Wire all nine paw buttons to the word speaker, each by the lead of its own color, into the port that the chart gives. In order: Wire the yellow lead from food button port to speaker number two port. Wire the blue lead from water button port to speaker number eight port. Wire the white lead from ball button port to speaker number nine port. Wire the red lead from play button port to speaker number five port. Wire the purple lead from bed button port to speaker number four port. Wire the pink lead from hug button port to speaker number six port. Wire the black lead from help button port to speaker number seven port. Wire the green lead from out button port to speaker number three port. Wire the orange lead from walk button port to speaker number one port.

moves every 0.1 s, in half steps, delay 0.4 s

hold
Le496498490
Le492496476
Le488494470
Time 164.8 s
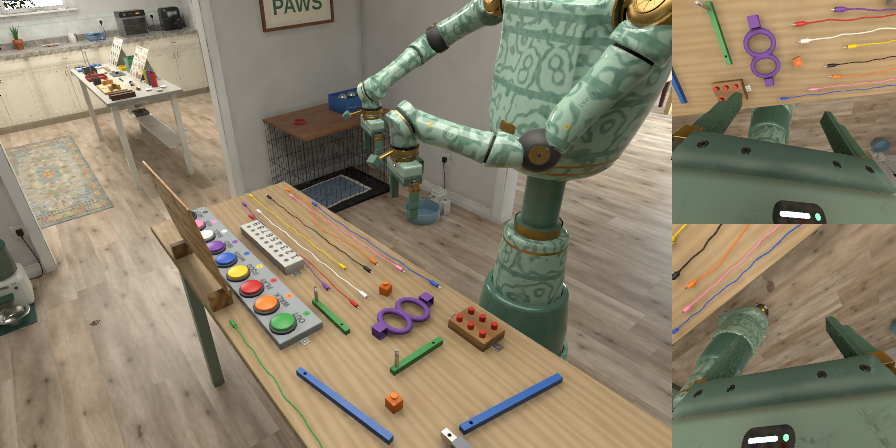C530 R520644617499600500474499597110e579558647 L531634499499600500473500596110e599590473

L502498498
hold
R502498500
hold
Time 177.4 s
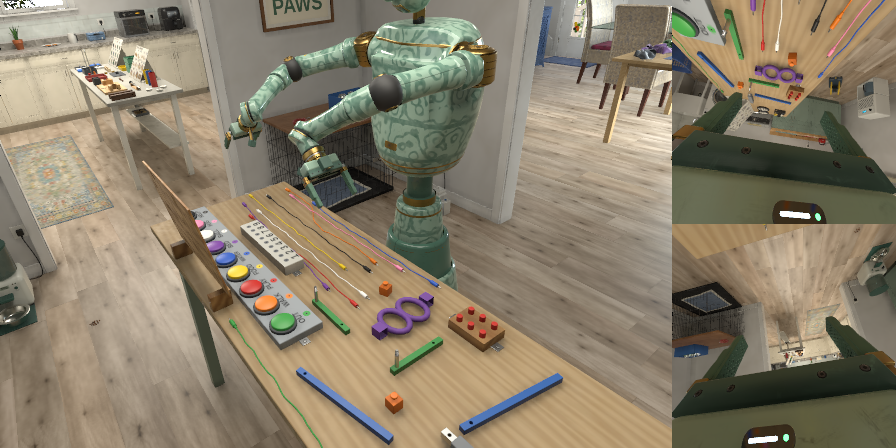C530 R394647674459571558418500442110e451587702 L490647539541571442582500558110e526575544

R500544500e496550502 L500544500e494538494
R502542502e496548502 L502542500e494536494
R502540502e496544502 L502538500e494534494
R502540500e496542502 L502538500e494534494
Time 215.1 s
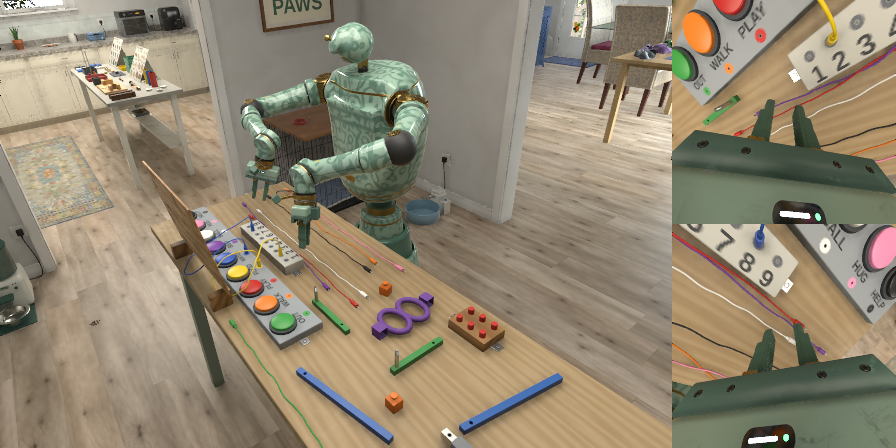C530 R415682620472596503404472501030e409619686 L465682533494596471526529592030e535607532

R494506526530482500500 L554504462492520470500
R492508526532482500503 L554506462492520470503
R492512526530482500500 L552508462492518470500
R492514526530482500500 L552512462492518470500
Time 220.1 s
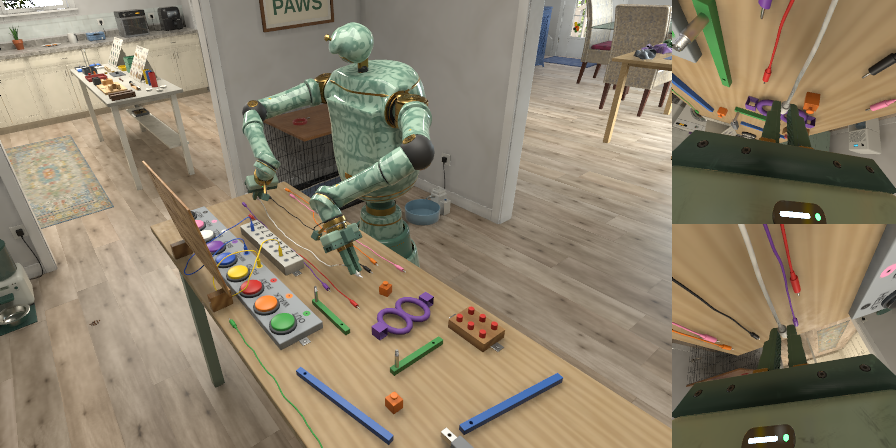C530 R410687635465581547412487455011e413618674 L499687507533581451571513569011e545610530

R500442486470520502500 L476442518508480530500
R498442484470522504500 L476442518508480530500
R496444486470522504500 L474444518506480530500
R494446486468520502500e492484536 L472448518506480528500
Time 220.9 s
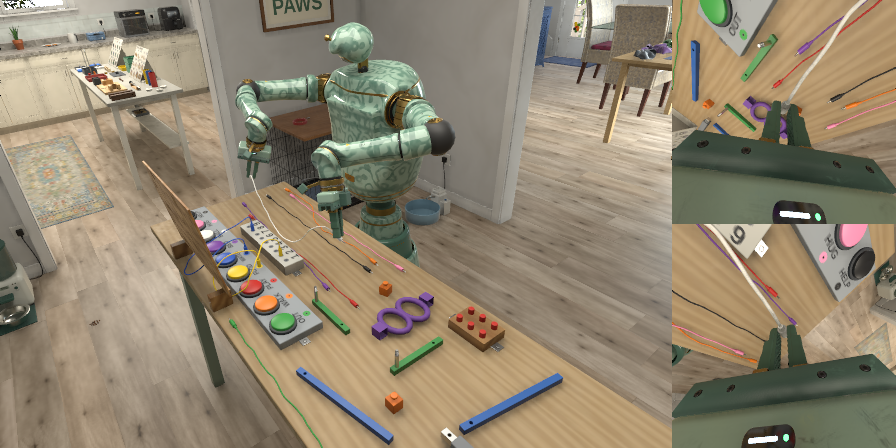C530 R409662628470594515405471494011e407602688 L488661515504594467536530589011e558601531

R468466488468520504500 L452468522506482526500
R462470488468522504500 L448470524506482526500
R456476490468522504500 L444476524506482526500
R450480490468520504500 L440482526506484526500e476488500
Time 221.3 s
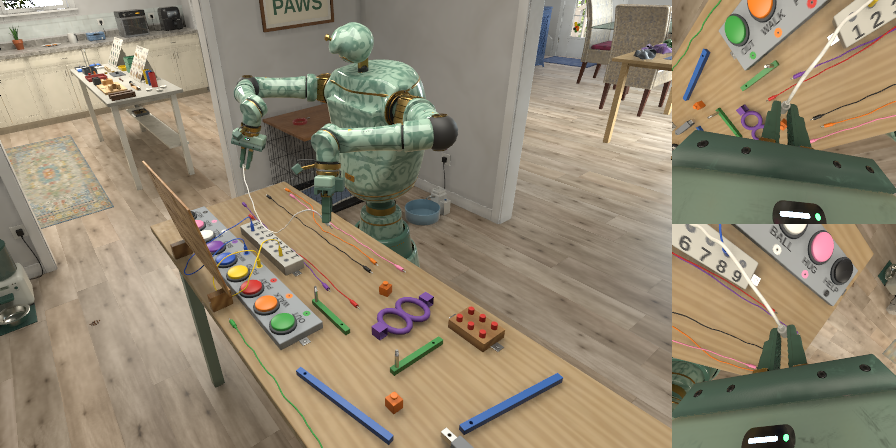C530 R405652625470595497406470516011e406600696 L480651520488595472516530594011e559598531

R442486492468520504500 L434488528504484526500
R438492494468520502500 L428492530504484526500
R444498496472516502500 L414498536506482526500
R454500496478514504500 L400502540506480530500
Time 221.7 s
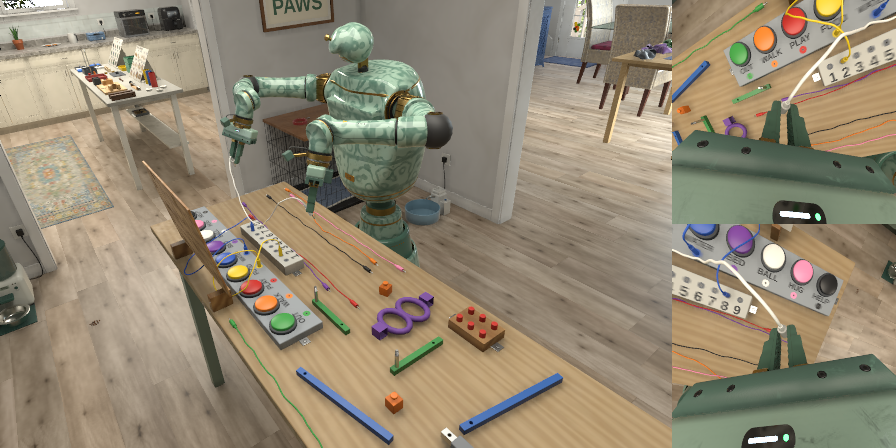C530 R395645622464591478412475541011e405602706 L467645526471592474495526596011e554595531

R460502498482512504500 L394504540506480532500
R462502498484510502500 L394504540506482532500
R458500496482512502500 L398502540506482532500
R452502494478514502500 L400502540504482530500
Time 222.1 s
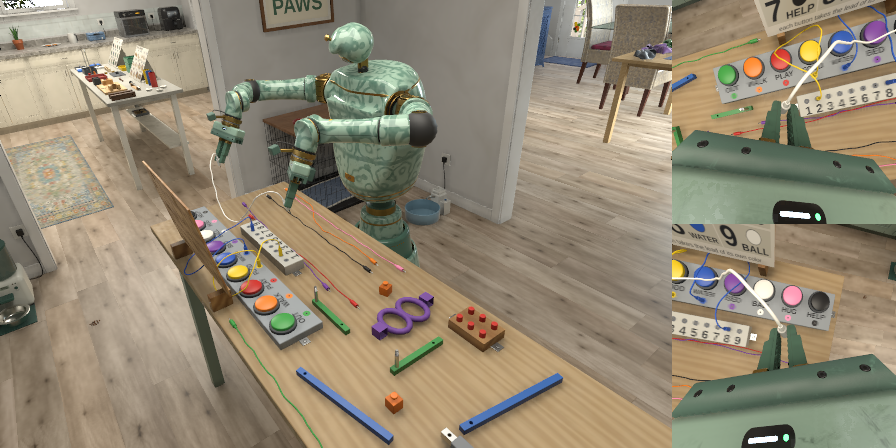C530 R384644621460585466418483555011e405606711 L451644532459587473480520596011e546595531

R444504480474516502500 L402504538504484524500
R440504462474516504500 L402504536504488520500
R456508436482512504500 L400506534502492514500e412512546
R480512416488506502500 L402512538500496508500e414510554
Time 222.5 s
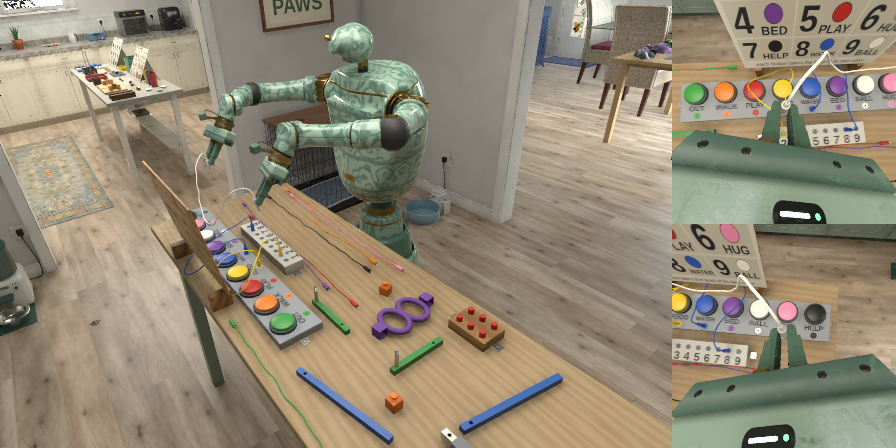C530 R374645621455579459424490564011e405610714 L428645541444578471462508592011e529597534

R508530414 L426524548498500504500
R530548428 L460536560498504502500
R544558458 L506548568498506502500
R550564484500498502500 L542556574500508502500
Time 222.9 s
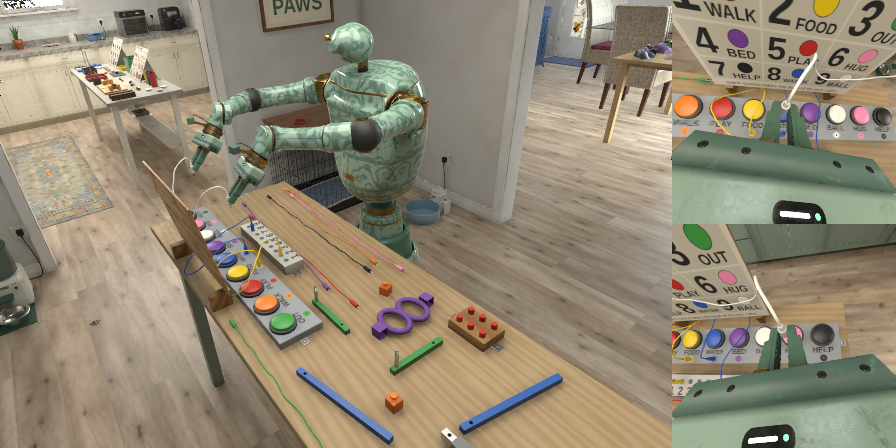C530 R363647610450572452431500572011e405615709 L406646549438572468454500589011e511601542

R550566498500496500500 L558560576500508500500
R548566500 L560560574500508498500e508524494
R546572500500498500500 L554558572500508498500e504524498
R546576500500498500500 L550554564500508498500e500528502
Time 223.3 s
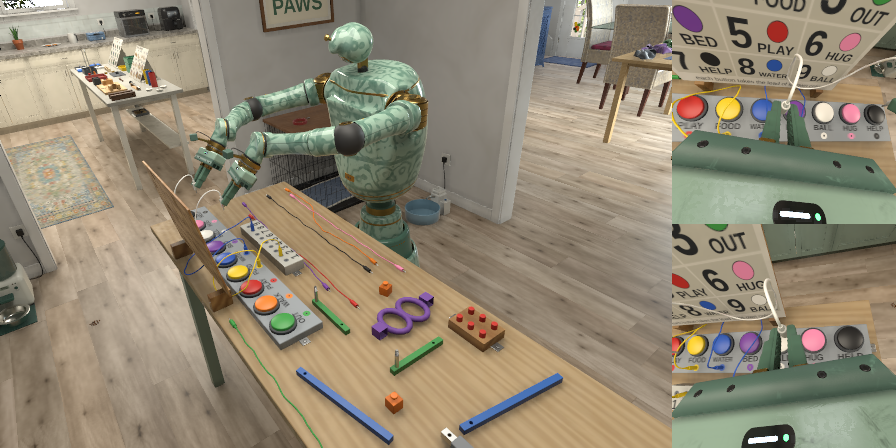C530 R369658597449571451431500572011e407620696 L401655563436570469457500590011e501605550

R538578500500498500500 L540540550500506500500
R528574500500498500500 L528528536500504500500
R518558500e510526498 L518518522
R510538502e506514498 L510510512
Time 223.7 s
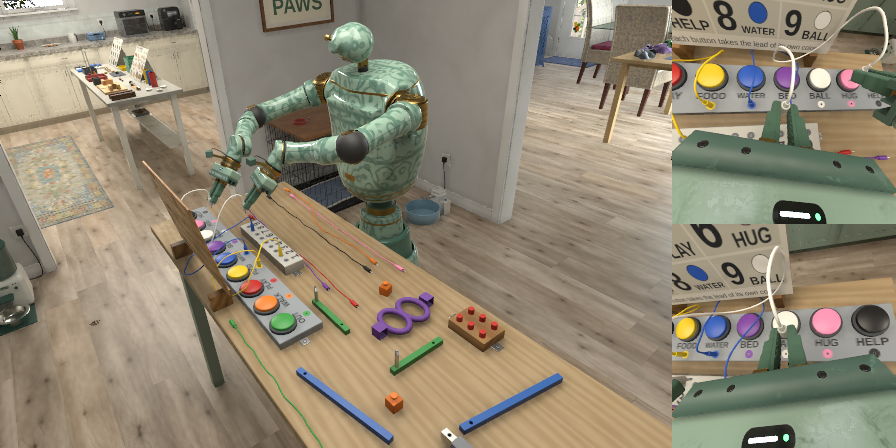C530 R380675597450571450430500571011e409631697 L414670580434571474463500593011e503613548

R504522502 L504502506
R504512500 L504500504
hold
hold
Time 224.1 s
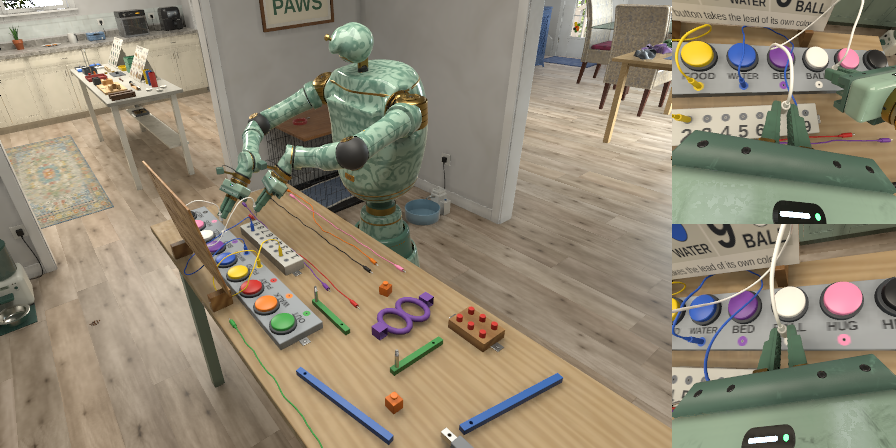C530 R384688597450571450429500570011e412637696 L418674585434571475465500594011e503616549

hold
hold
hold
hold
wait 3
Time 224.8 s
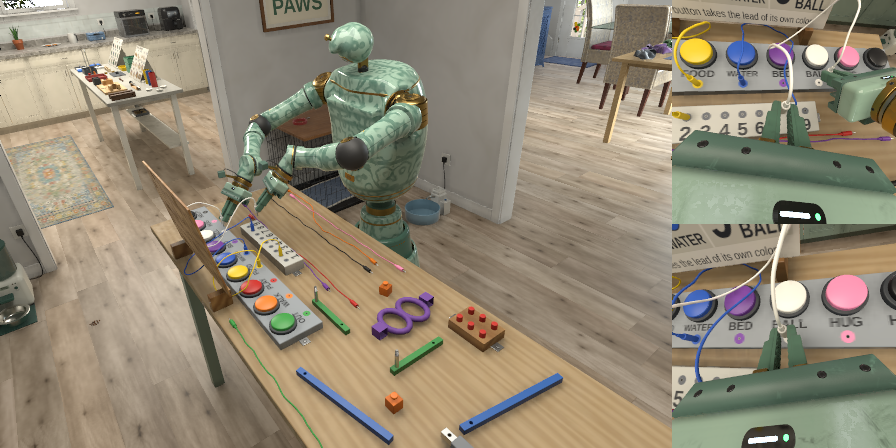C530 R384690597450571450429500570011e412638696 L419674586434571475465500594011e503616549

R498508502
R496516502
R498518502
R500514500
R500514500
R502514502
R502514502
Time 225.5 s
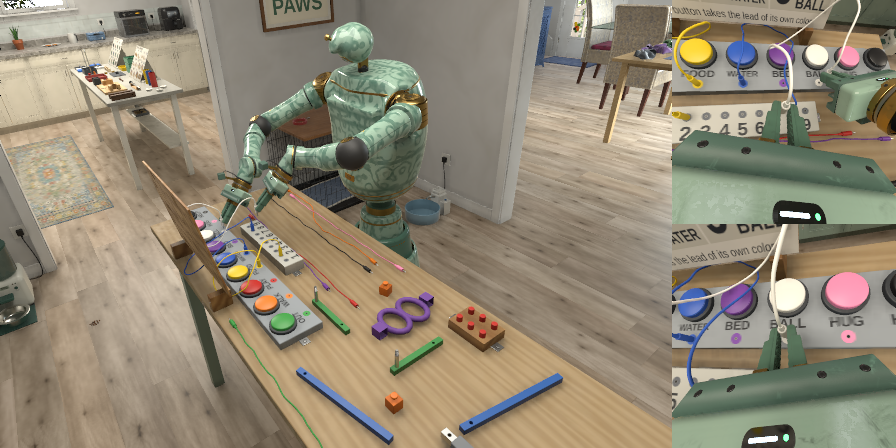C530 R384692597450571450429500570011e412639696 L419674586434571475465500594011e503616549

R500516500
R500520500
R500522500
R500520500
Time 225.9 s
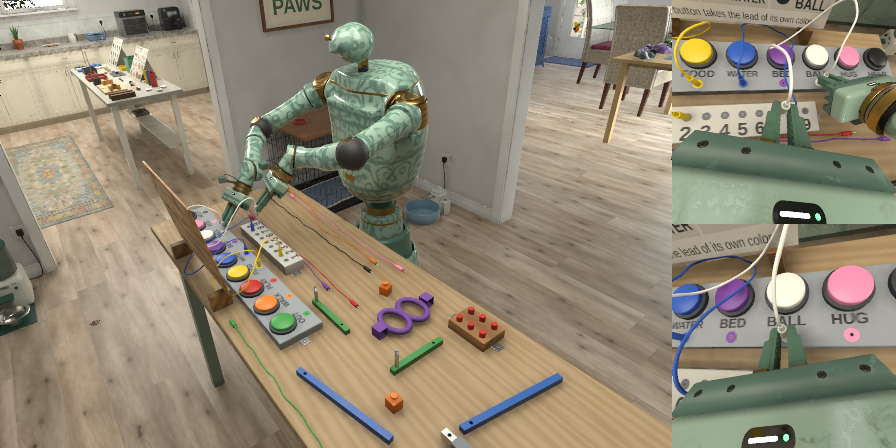C530 R384696597450571450429500570011e413641695 L419674586434571475465500594011e503616549

hold
L498500500
hold
hold
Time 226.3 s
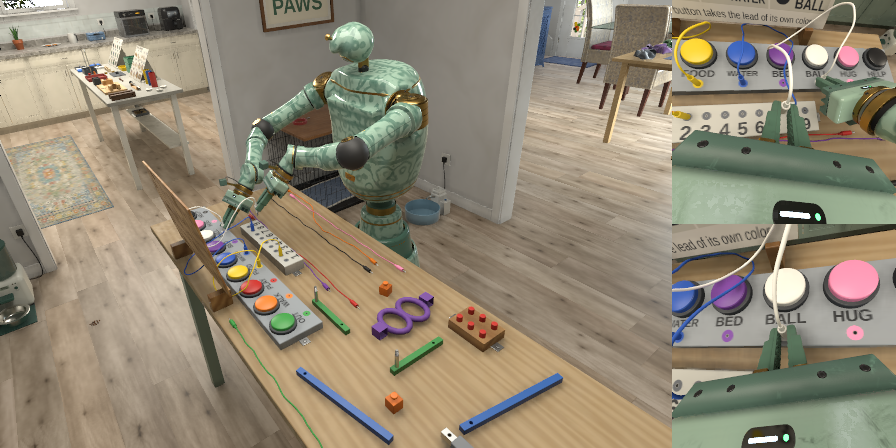C530 R384698597450570449429500570011e414643695 L419674586434571475465500594011e503616549

R500506500
R500500502502500498515
R500498500502500498510
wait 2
R504498502
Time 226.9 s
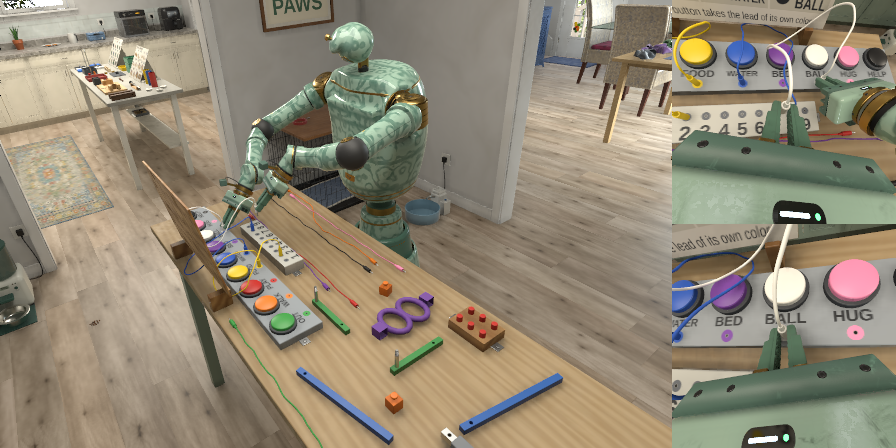C530 R384698597450570449429500570011e414643695 L419674586434571475465500594011e503616549

R508490510
R514478520
R516456532e484478536
R516438542e480468546 L500500504
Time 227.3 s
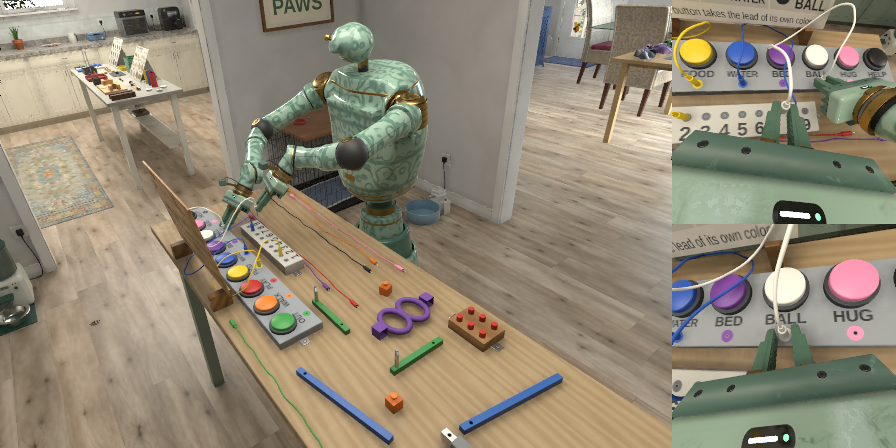C530 R384698597450571450429500570021e414642695 L419674586434571475465500594011e503616549

R512428550e480464554 L488498518500494500500
R506426556e484462560 L474500536500486500500
R496434566e488460568 L466508550498480500500
R490444572 L464516554498480500500
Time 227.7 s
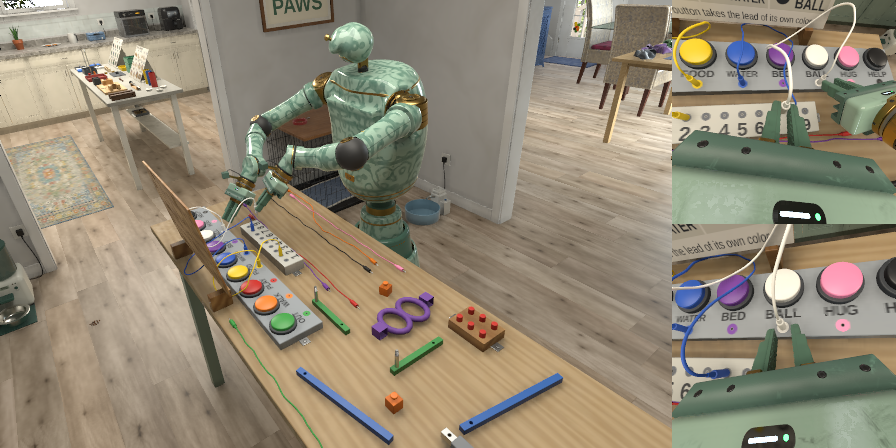C530 R387691602450571450429500570021e412640700 L418674586434571475465500594011e503616549

R490456562 L476534540500486502500
R492468548 L490548520500492502500
R494482524 L498544504e492522518
R498494508 L500530502
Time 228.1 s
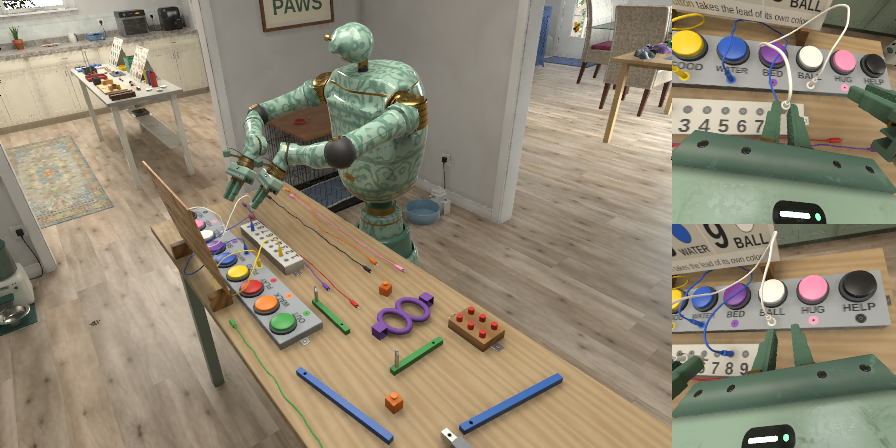C530 R387676616450571450429500570021e409632713 L413676594437571468455500589011e494618557

L500518502
L500510500
hold
hold
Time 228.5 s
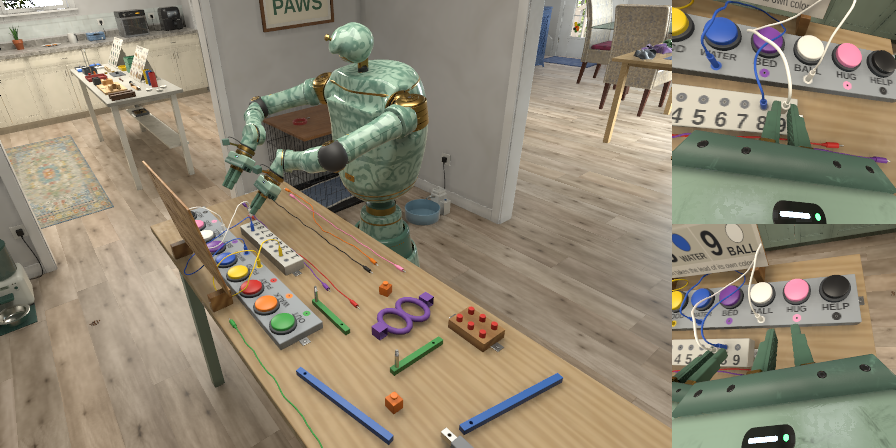C530 R386671624450571450429500570021e409627723 L410685598439570464450500586011e489624566

hold
hold
hold
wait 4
L494502498
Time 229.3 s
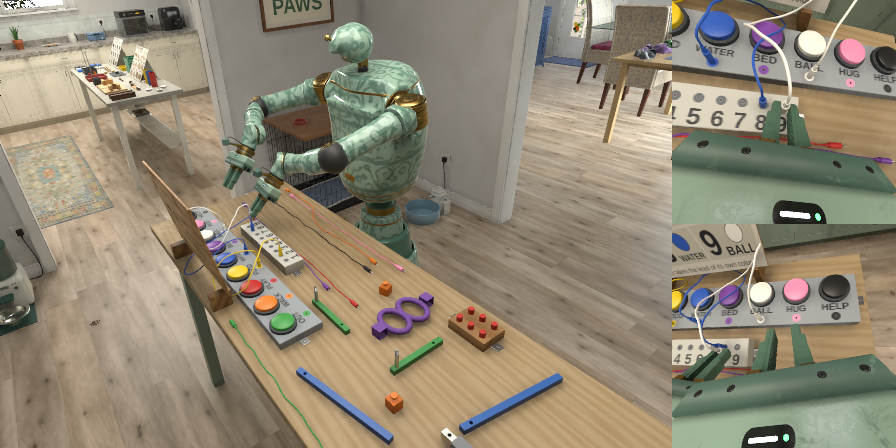C530 R386671624450571450429500570021e409627724 L410687598439570464450500587011e489625566

L488506496
L486508496
L488508494
L492510496
L498512500
L502514502
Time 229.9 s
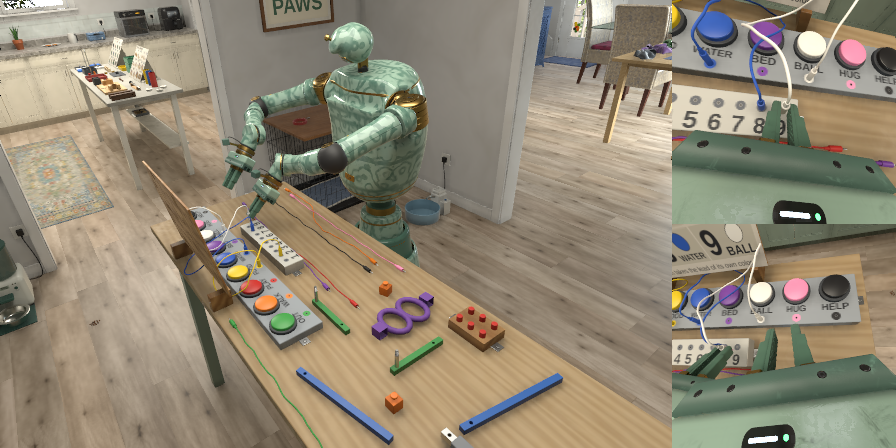C530 R386671624450571450429500570021e409627723 L408688598439570464450500587011e488626567

L502514502
L500514500
L502518502
L502520502
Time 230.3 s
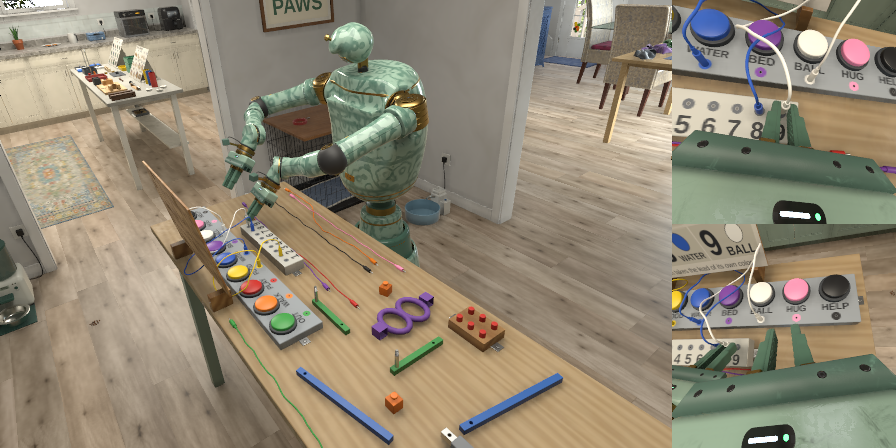C530 R386671624450571450429500570021e409627723 L406691597439570464450500587011e488627568

L502522502
L502520500
hold
hold
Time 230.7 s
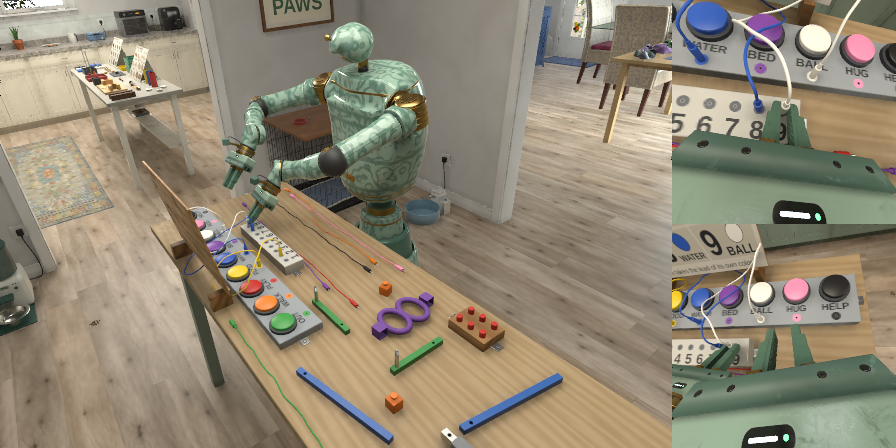C530 R386671624450571450429500570021e409627723 L406694597438569464450500586011e488630569

L502506502
L502500502502500496514
L502498502502500496510
hold
hold
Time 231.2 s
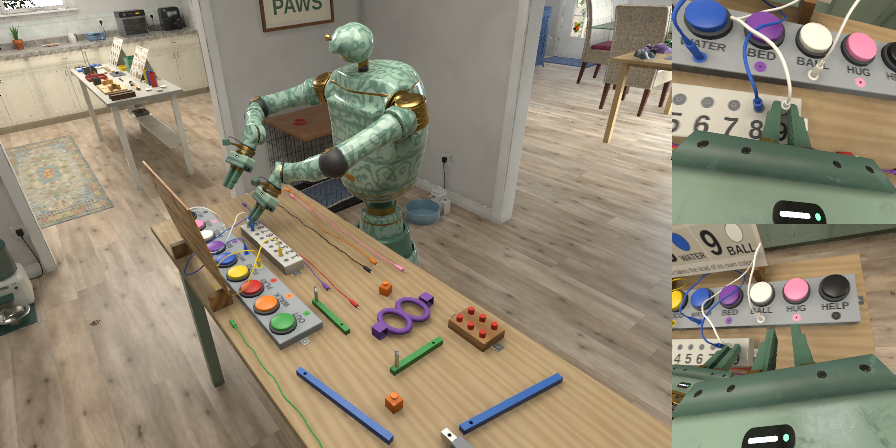C530 R386671624450571450429500570021e409627723 L406695597438569464450500586011e489631569

R500500500500498500500 L502496500
R502502500506494500500 L512488506e500488494
R506504502514490498503 L524472512e502480488
R510506502520486498500 L534444518e504470480
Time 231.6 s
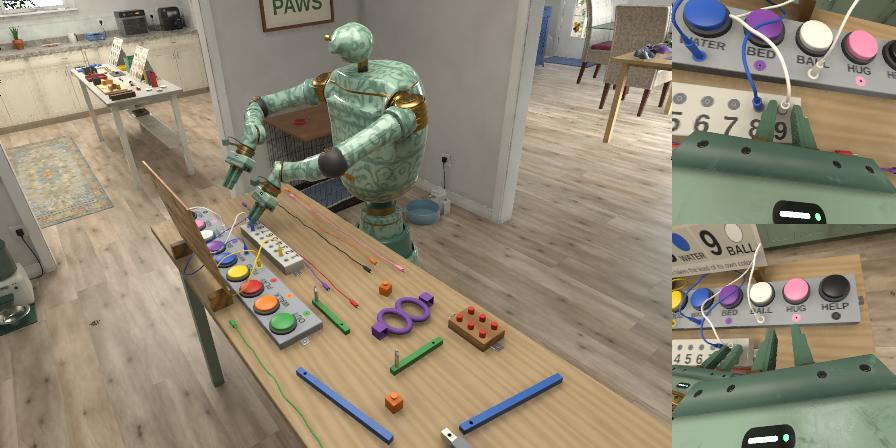C530 R386671624450571450429500570021e409627723 L407694597439570464450500587021e489630569

R512508502524482500500 L542424516500502498500e506458472
R512510502526482498500 L552432494498508488500
R512508502526482498500 L558450466494514478503
R512508502526482498500 L558476446492518472500
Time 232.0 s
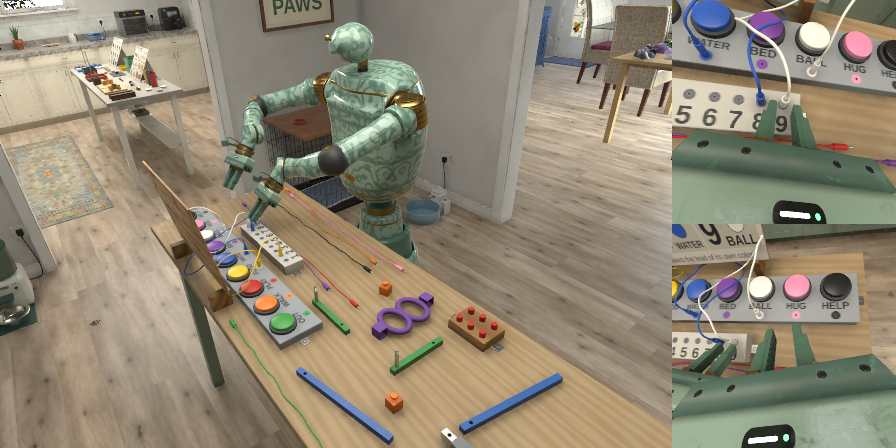C530 R387671624454575452425496566024e409626723 L410690599439571464450500587021e489628568

R512508504524482498500 L556496438494520470500
R510508504524482498500 L554506434494522468500
R510510504526482498503 L552506434494522468500
R510508504526482500500 L554506434494520468500
